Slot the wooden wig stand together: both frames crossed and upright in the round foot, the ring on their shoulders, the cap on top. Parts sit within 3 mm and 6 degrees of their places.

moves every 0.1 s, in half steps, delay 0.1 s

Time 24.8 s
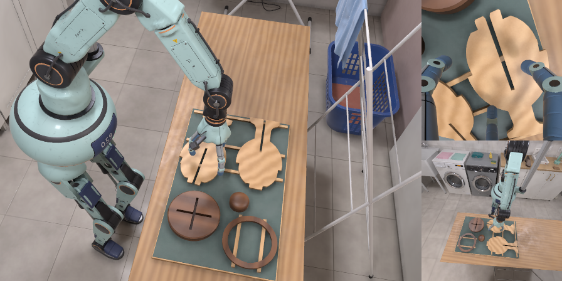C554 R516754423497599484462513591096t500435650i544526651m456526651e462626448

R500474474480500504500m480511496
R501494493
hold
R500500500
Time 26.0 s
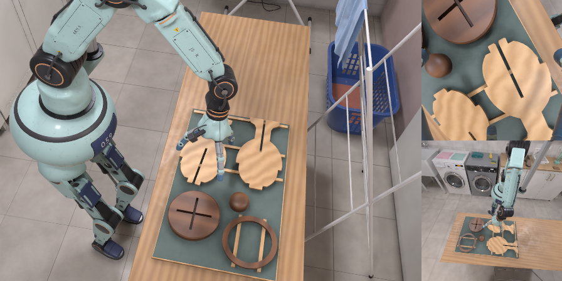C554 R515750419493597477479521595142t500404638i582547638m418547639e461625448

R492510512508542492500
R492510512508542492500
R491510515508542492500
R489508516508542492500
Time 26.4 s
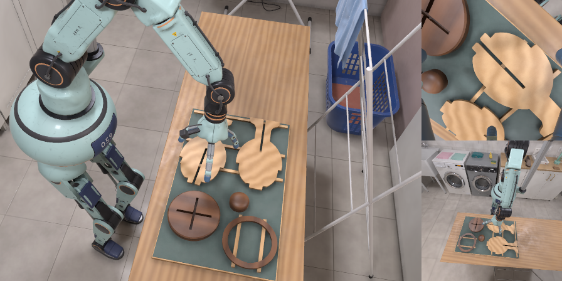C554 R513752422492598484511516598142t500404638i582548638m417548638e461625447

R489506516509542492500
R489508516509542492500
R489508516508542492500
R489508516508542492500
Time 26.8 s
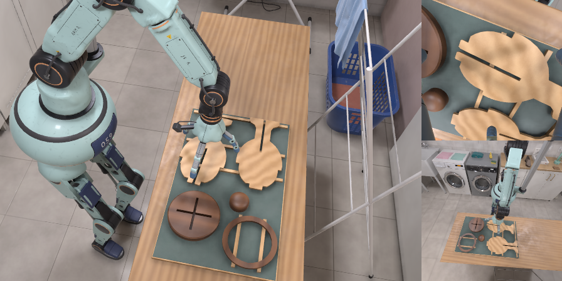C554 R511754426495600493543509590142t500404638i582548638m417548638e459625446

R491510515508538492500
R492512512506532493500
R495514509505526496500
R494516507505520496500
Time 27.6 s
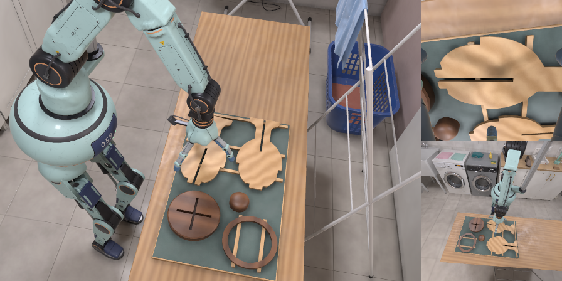C554 R508760430500600500573500569142t500404638i582548638m417548638e460626445

hold
hold
R500508500
R500516500
R500522500
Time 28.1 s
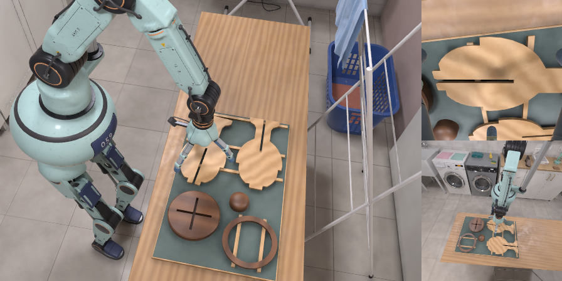C554 R508761430500600500572500569142t500404638i582548638m417548638e462627445

R499524503
R499522503
R500516500499502498500
R500512500
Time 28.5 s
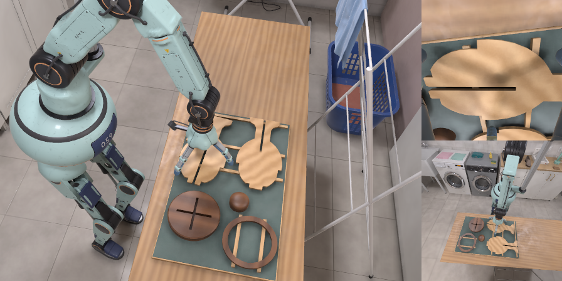C554 R508766430500600500573499569142t500404638i582548638m417548638e465629444

R500508500500500500500
R500504500
hold
hold
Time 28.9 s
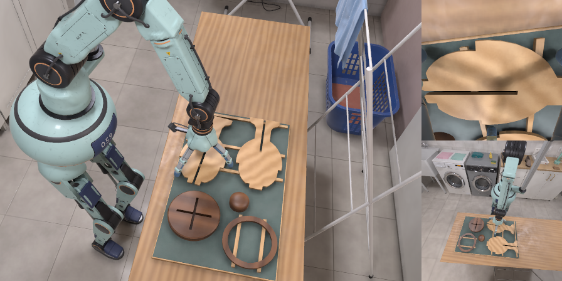C554 R508768430501600500573499569142t500404638i582548638m417548638e465630443

hold
Rt500514508i491495507m510494507
hold
Rt500513507i491495507m510494507
Rt500501500i490494504m509495504
Rt500497498i497499501m503498501
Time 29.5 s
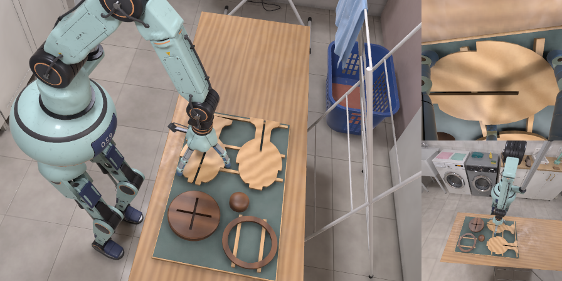C554 R508768430501600500573499568142t500415644i575543644m425544644e465630443

Rt500504501i490495504m511493505
Rt500513504i483491506m519489507
Rt500515505i480490506m521488507
R500494496i481490506m521488507
R502482490
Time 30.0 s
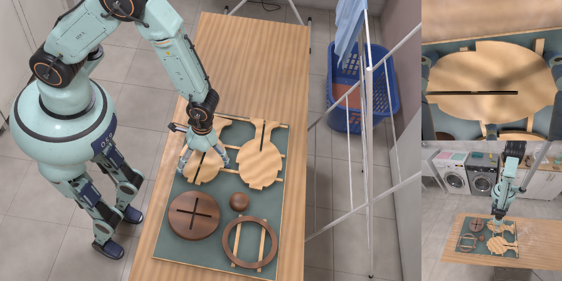C554 R508767430501600500573499569142t500415644i573541645m426543644e465630443

R502466480496500502500
R502452464488498503500i482492506m521487507
R503444453476498506500
R502442445467496510500
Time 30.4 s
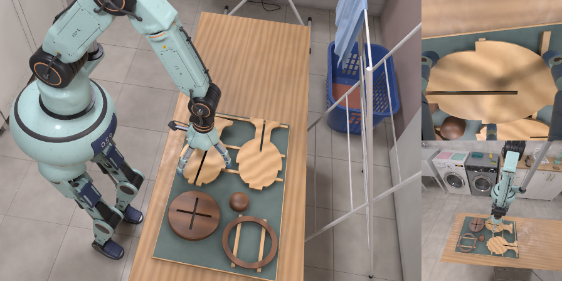C554 R509757422499600491572507569142t500415644i573541645m425542644e460625445

R502440440460496513500
R502436436455496513500
R501434432453496512500
R499432428451494513500
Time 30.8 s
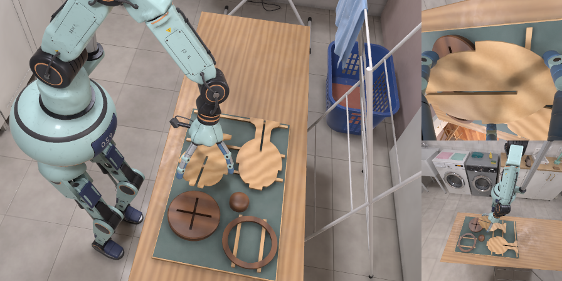C554 R508744408491592461568534565142t500415644i573540645m425542644e457623448

R497432429451494513500t499514504i483493505m521486507
R495436433451496513500
R493440433452496514500
R493444438452494514500
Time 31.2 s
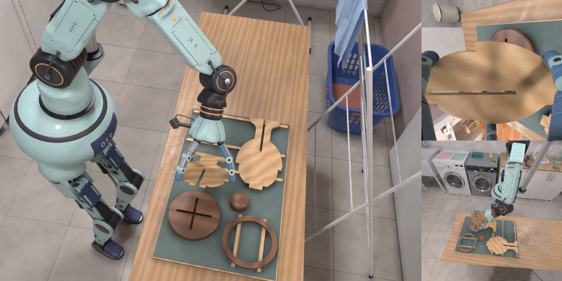C554 R507729392485572432561561550142t500415644i572541645m425542644e457622449

R492450442451494513500
R491458449451494513500
R490468456454496514500
R492480466459496511500
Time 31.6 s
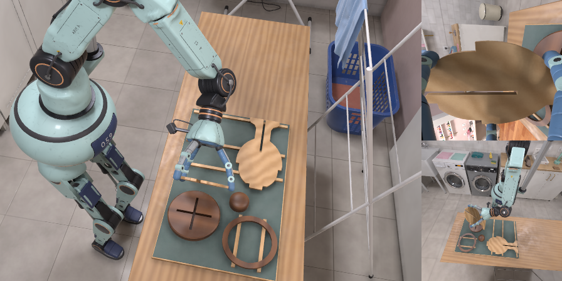C554 R505720380482546413553579531142t500415644i573541645m425542644e459624449

R493492475466496508500t499514505i483494505m520485507
R494500481473496508500
R494508487481498506500
R497516493488498503500t499515504
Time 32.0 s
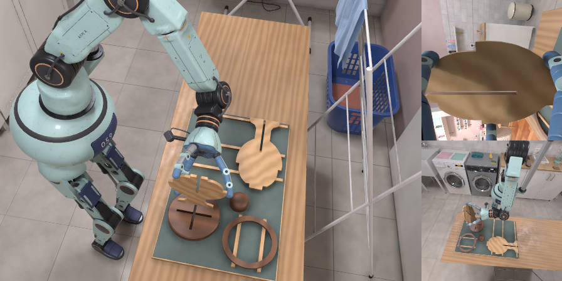C554 R503718374483522404547587512142t500415644i572541645m425542644e467631446

R498516496t499515504i484493505
R499508498498500501500t499515504
R498502501t499514504
Rt498514504
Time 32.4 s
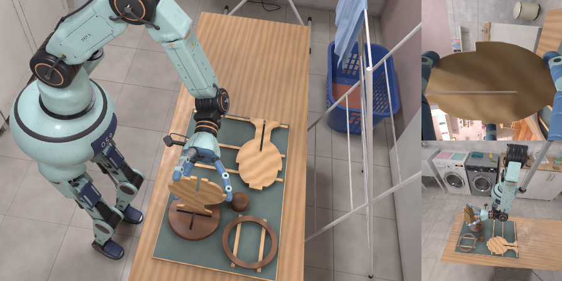C554 R503720374483519403547588509142t500416644i572541645m425542644e470633445

Rt498514504
R500502500t498514505i485493505
R499506503t498515505
R498508505t498515505
R499508503t498515504
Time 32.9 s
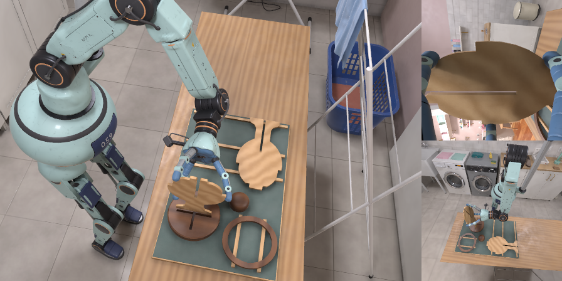C554 R503721374483520403547588510142t500416645i572541645m425542644e470634446

R499506498t498515504
R498504496t498515504
R498504496t498515504i486494504
R500504496t498515504
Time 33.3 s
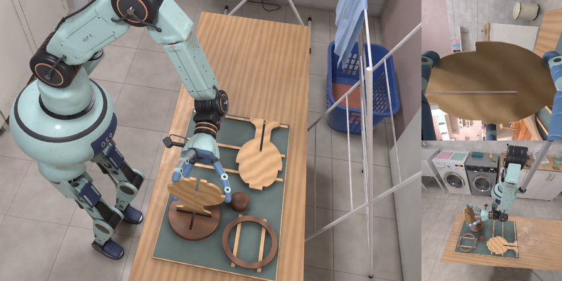C554 R503722374483520403547588509142t500416644i572541645m425542644e471634445

R502502495t498515504m521485507
R502502495t498515505i486494505
Rt498515505
R503500503496500502500t498515505
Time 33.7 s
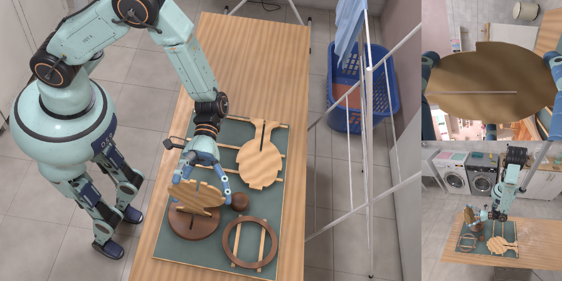C554 R503723373483520403547588509142t500416644i572542645m425543644e471635444

R506500508494500501500t498515504
R505500511492500501500t498515504
R505500511492500501500t498515504
R505500511494500501500t498514504
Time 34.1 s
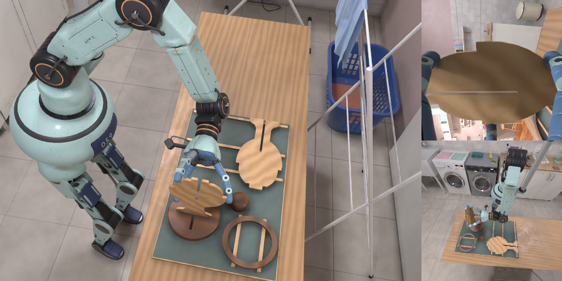C554 R504723375482515403546589505142t500416645i573542645m425543644e474637445

R505502511494500501500t497514504i487494504m521484507
R502502510492500501500t497515504
R500504511493500499500t497515504m521483507
R500504511493500499500t497515504
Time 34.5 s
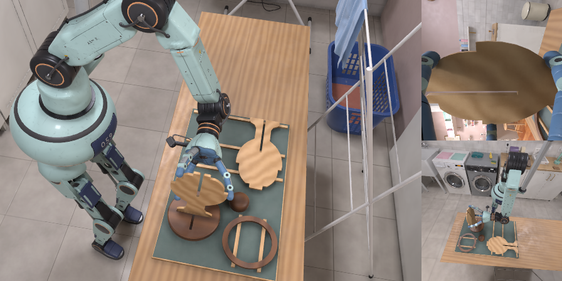C554 R504723377482509402545589501142t500416645i573542645m425543644e476640446

R498504510495500498500t497515505i487495505
R495504509495500498500t497515505i487496505
R494506507496500495500t497515504
R494506507496502495500t497515504
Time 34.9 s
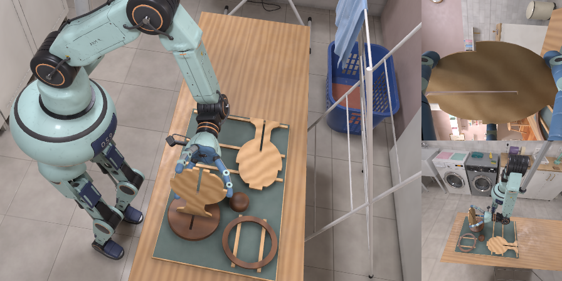C554 R504724379483505402546589497142t500416645i573542645m425543644e478641447

R494506507497502497500t497515504
R494506507498500496500t497515504
R493508505498500496500t497515504i487495504
R493508505498500496500t497515504
